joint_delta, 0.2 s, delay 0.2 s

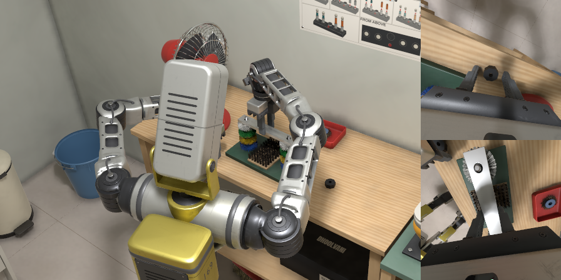R joints 103 -2 -95 47 -77 95 -23, 545 8 132, 0 0 -100, 95 -32 0, 31. L joints 96 38 -104 86 95 -80 41, 505 201 14, 0 1 -100, 10 99 1, 52. Torso joints 237. Base. Camera -787 -562 1247, 68 40 -62, 42 -90 -11

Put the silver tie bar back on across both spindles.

R498501499501499498501517 L500500500500500500500466 B500500500
